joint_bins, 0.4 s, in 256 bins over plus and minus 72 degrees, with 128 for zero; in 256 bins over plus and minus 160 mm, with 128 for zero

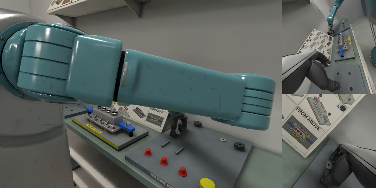R joints 82 55 -92 105 40 -65 76, 554 -279 16, 0 1 -100, 98 -21 0, 22, tips 16 22 106, 17 72 107, 6 44 74. L joints 76 69 -48 94 109 -84 -42, 476 348 205, 0 0 -100, -40 92 0, 65, tips 15 -7 125, 21 -87 125, 4 -87 125. Torso joints 292. Base. Camera -76 -456 355, 84 49 -25, 51 -86 4

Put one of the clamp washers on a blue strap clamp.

128 128 128 128 128 128 128 40 129 132 128 129 124 129 128 128 128 128 128 128 128 128 128 128 172 128 128 128 128 128 128 128 128 128 128 128 128 128
